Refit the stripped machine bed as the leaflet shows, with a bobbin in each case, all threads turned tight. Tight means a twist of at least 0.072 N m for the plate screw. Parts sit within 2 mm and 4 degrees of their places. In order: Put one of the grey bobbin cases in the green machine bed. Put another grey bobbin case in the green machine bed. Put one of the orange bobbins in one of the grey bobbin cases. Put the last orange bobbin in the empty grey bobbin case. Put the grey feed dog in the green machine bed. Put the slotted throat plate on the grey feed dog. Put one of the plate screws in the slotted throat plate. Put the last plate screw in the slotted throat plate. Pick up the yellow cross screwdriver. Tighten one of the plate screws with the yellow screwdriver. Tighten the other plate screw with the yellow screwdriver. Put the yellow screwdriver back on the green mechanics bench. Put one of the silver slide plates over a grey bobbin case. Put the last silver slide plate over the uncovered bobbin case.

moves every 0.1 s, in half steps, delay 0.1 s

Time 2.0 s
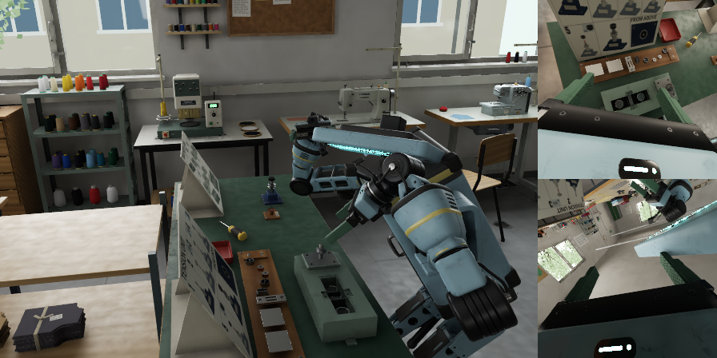C520 R529590579481494402597486482109e532659672 L537623494437573526533495594110e595632425

hold
R504496499 L500496500
R504486499e502484503 L502486499e491492501
R503470501498500501503e506470505 L503472501e489482502
R503458501e508458504 L501460502e482474502
R502452499500500500500e507450503 L501452502499500503500e468472507
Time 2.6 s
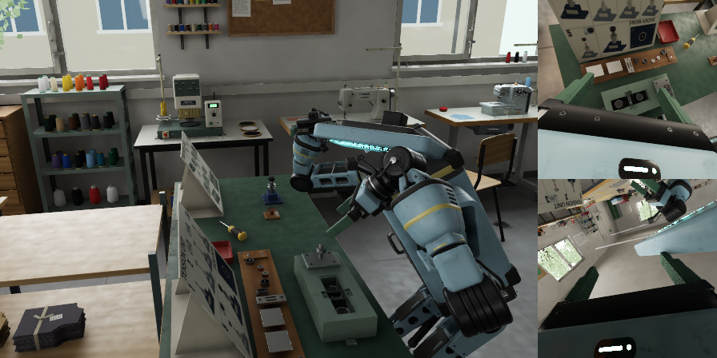C520 R530584579481494402597487482110e533653672 L537617494437573526533495594110e592629425

R502446499e507444503 L500446500e468468507
R503448501e507446503 L500448500e480462506
R503458501501500502500e509456503 L500458500e495462503
R503460501e512460504 L503460501e501464502
R503456501e515456504 L503458501e504460502
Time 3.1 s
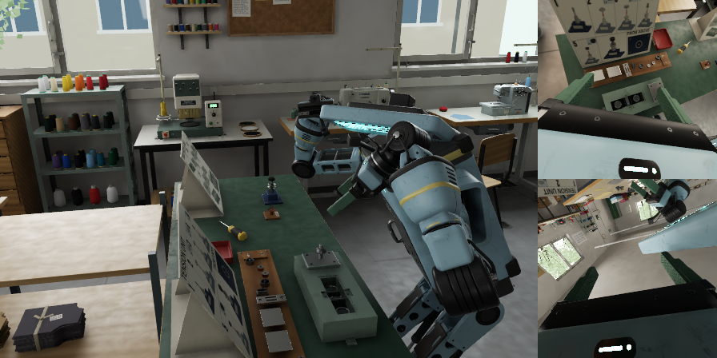C520 R531571579481494402598488482110e535639673 L538604494436572526533495594110e587619427

R502454499e515454504 L503454501e504456502
R500458500e518458505 L500458500501500502500e510458500
R501458502500500500500e519458504 L500456500e508460502
R503458501e522458504 L503458501e511458502
R502460499e525458505 L503460501e514458503
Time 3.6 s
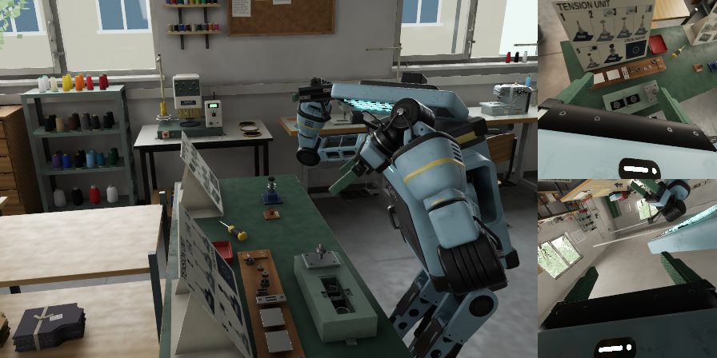C520 R532558579481494402598489482110e540626674 L538591494436572527534495594110e589607427

R500462500e528458505 L500462500e514458503
R497464499e529460504 L499464498e512462504
R494470499e532464505 L497470499499500498500e513466505
R493480500499500498500e539472505 L496480501e518470505
R488494501499500496500e529486504 L493494500501500497500e512484504
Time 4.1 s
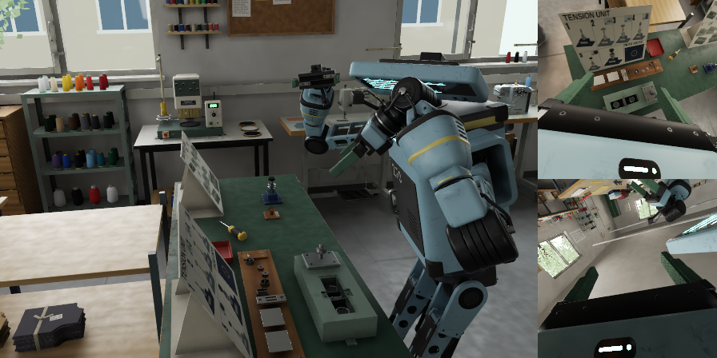C520 R531549579481494402598488482110e549616675 L538582494436572526533495594110e593597429

R488506501 L493504500501500497500
L496508501
hold
hold
L504496499
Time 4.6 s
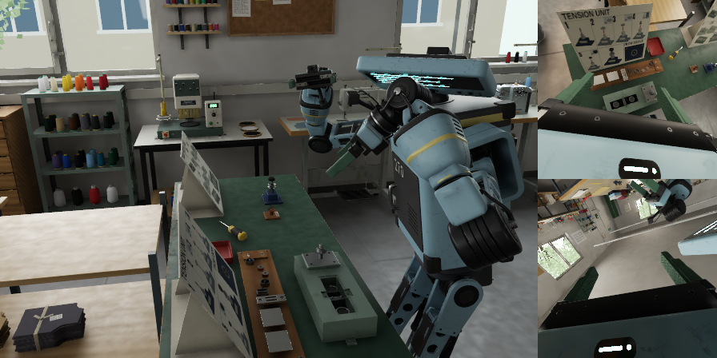C520 R529550579481494402597486482110e550616676 L536583494437573527533494594110e594597429

B500499501
B500495502
B500489505
B500483508
B500478510
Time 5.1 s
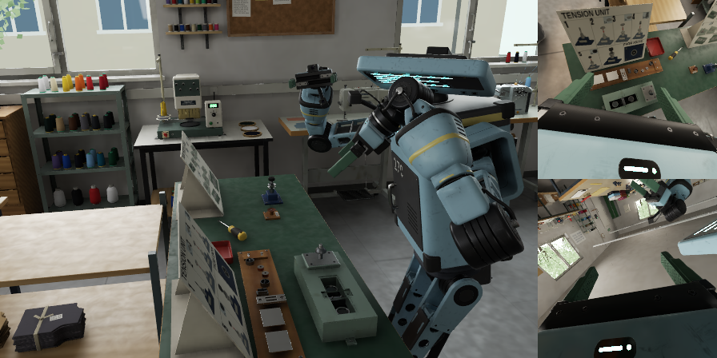C520 R529550581483494402598487484110e548616679 L538583496437573526532494595110e596597433

B500473512
B500470514
B499467515
B499466515
B500465516
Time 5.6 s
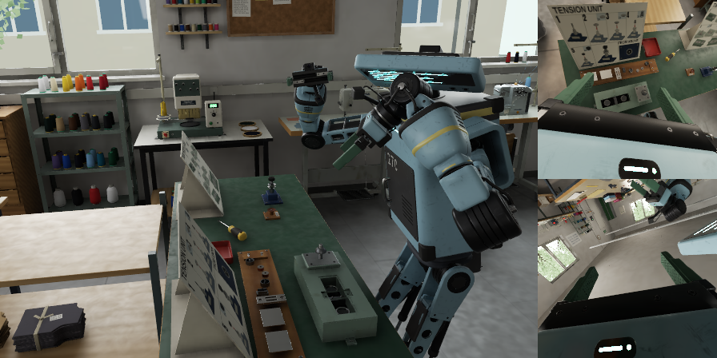C520 R528550593488494401598487489110e543616692 L542583509435573522527494596110e603597448

B500466516
B500468515
B500470514
B500473512
B500478510
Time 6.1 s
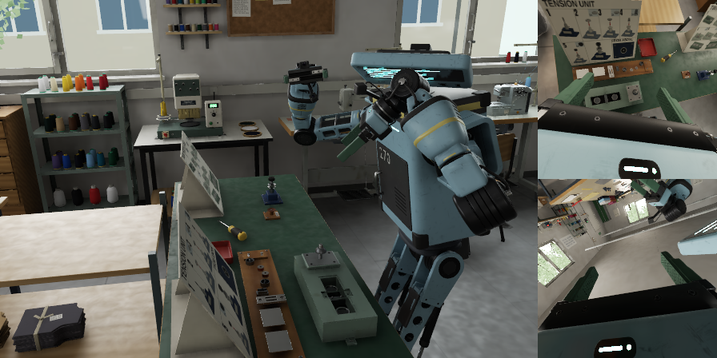C520 R527550606493494400599487494110e535616704 L545583522434573519522495597110e609597465

B500483508
B500489505
B500495503
hold
hold
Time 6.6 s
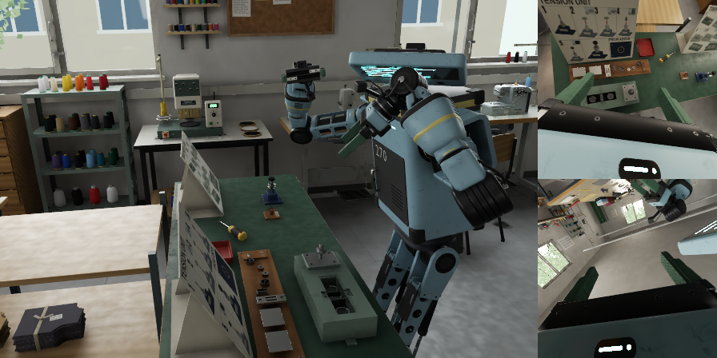C520 R526550609495494400599487496110e533616708 L546583526434573517520495598110e611597470

hold
hold
hold
L498502501
L493508499500496500500
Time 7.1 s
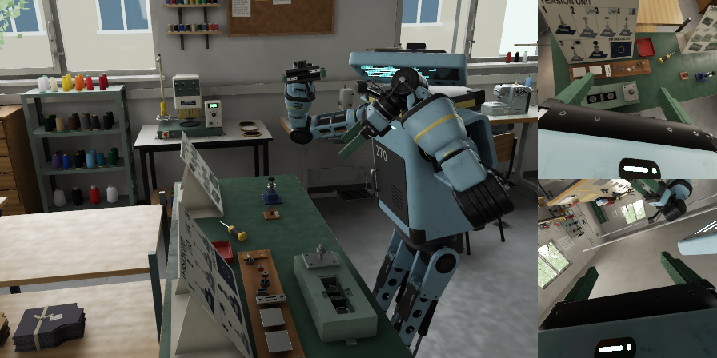C520 R526550609495494400599487496110e533616708 L545583526434573517520495598110e611597470

L486520498501492497500
L474532497502490495500e495502503
L467542496501486493500e494504501
L462552496500482496500e490508503
L461564497499480494500e488510504
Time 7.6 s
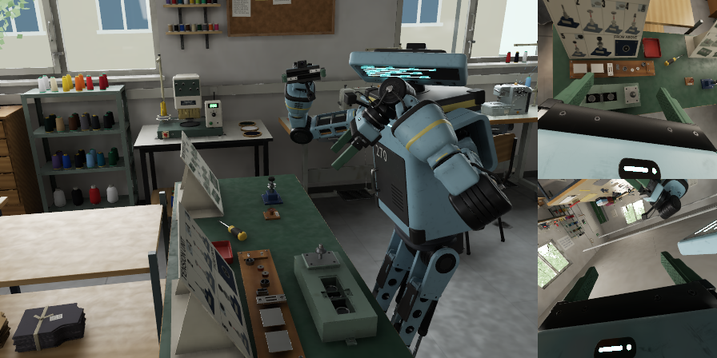C520 R526550609495494400599487496110e533616708 L538593525436576510508493599110e609599470

L459576498499480494500e488512504
L462582499498480496500e489512505
L467590501496480495500e487516504
L473588504496480497500e487514504
L478592506496482497500e488516504
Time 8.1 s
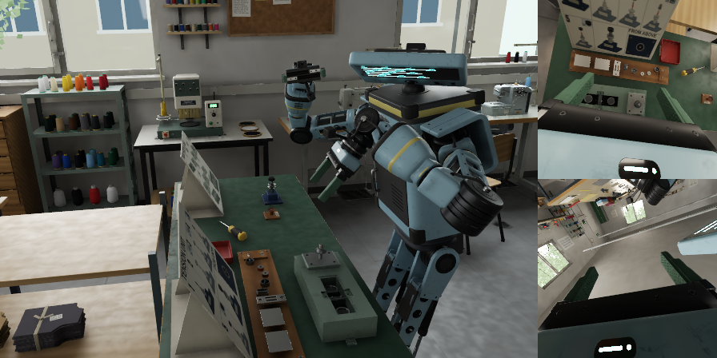C520 R526550609495494400599487496110e533616708 L527616525439579496488495599110e605603472

L486592507495486498500e489516505
L491584509496490500500e491516504
L498578510496492502500e494514505
L503570510498494501500e495514504
L504556509498496501500e496510504
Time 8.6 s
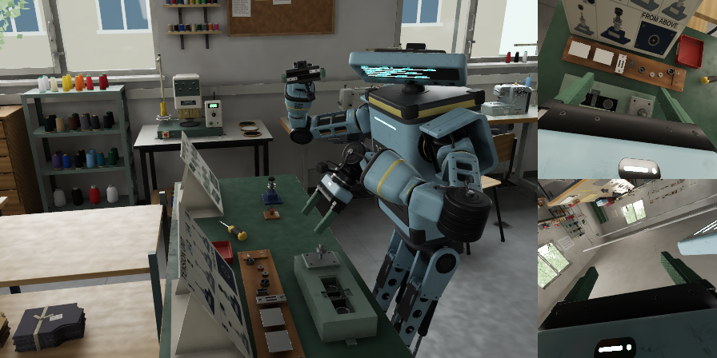C520 R526550609495494400599487496110e533616708 L525639527440579487477499597110e603607473

L507548510498496501500e495510503
L506536508e496506502
L503522505
L501510502
hold
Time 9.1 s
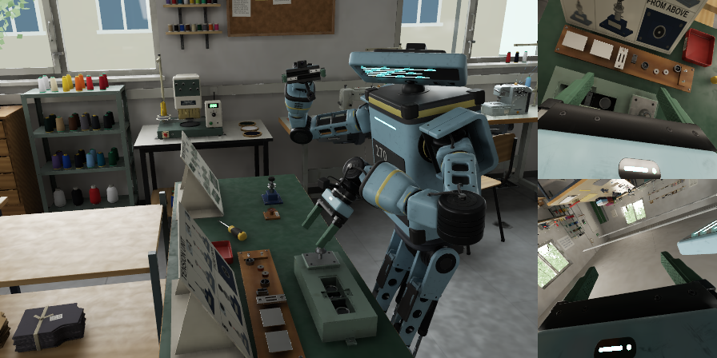C520 R526550609495494400599487496110e533616708 L526647529440579485476500597110e602609473

hold
hold
E492495
E470481
E438460
E405438
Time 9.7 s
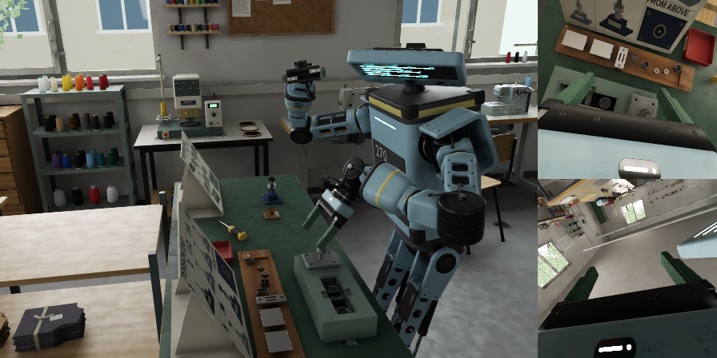C520 R526550609495494400599487496110e533616708 L526648529440579485476500597110e602609473

E379421
E365412
E366412
E382422
E410441
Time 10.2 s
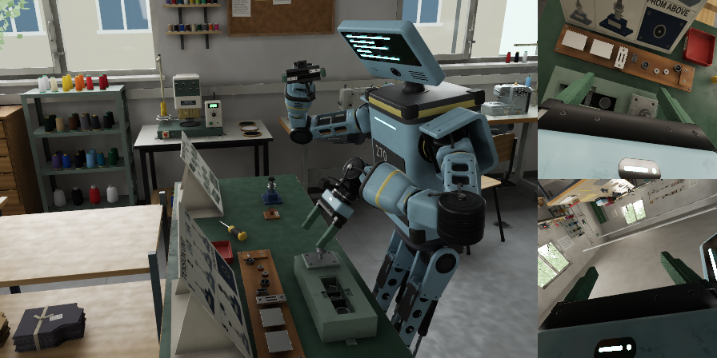C520 R526550609495494400599487496110e533616708 L526648529440579485476500597110e602609473

E446465
hold
hold
hold
hold
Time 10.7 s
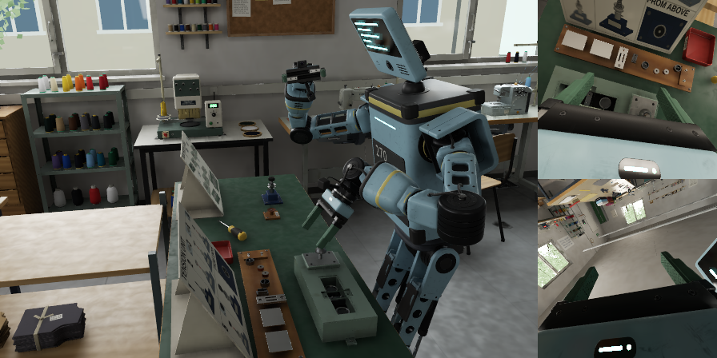C520 R526550609495494400599487496110e533616708 L526648529440579485476500597110e602609473

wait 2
L483512506500502500460
L462526511500504500460
L448544515500506502460
L439558518500508502460
L437568520500508502467
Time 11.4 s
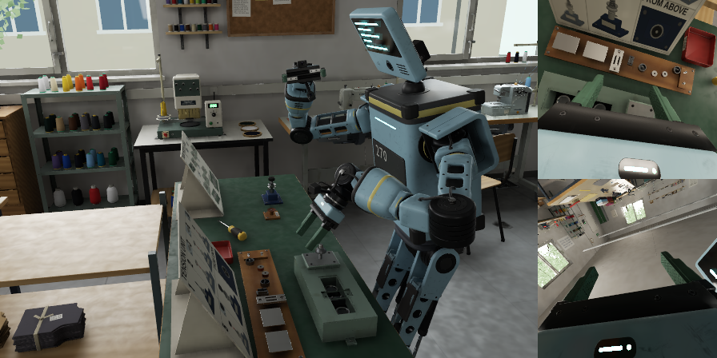C520 R526550609495494400599487496110e533616708 L517655532439578487479500598066e595615477

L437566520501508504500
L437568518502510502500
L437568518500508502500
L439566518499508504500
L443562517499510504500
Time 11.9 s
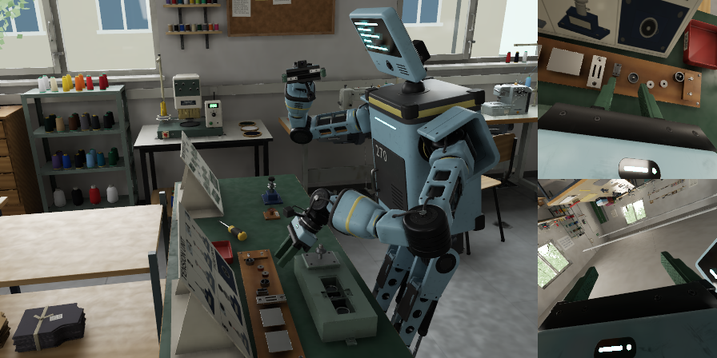C520 R526550609495494400599487496110e533616708 L499673537437577492487499599040e586624486

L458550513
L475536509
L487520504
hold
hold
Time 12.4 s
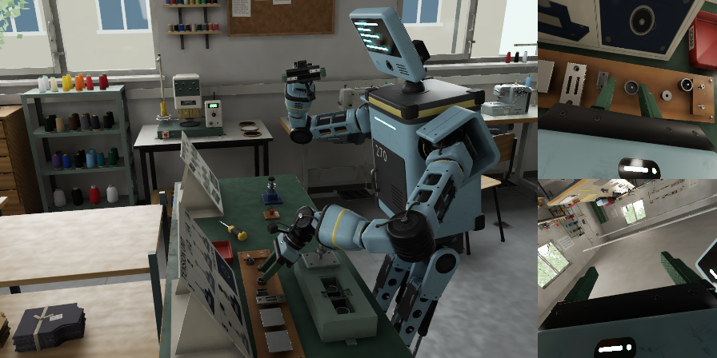C520 R526550609495494400599487496110e533616708 L491684539436577494490500599040e582628490

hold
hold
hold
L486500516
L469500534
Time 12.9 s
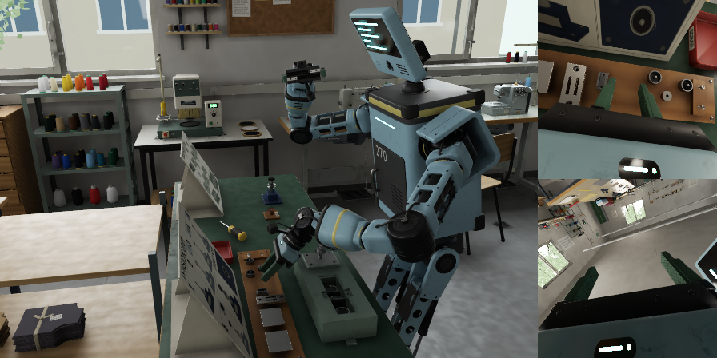C520 R526550609495494400599487496110e533616708 L491684539436577494490499599040e581629491

L460498545
L459498547
L466498540
L476498527
L488498513
